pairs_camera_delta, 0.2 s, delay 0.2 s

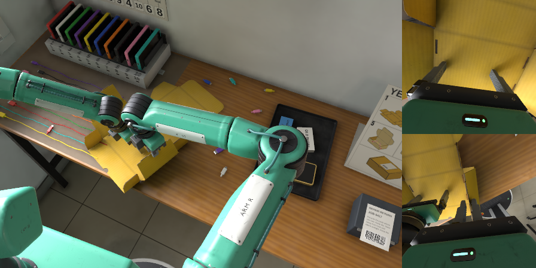R -149 50 1037, 4 52 85, 68 61 -41, 14. L -244 20 1198, 14 43 89, 68 62 -40, 108. Base. Camera 1044, -4 -51 -86

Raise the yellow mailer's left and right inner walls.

R: position x=+0 y=-3 z=-5 rotation rx=+0.6 ry=-0.6 rz=-0.3 grip=+4 | L: position x=+0 y=+4 z=+6 rotation rx=+0.1 ry=-0.2 rz=+0.1 grip=+1 | base forward=+0 left=+0 turn_left=+0.0
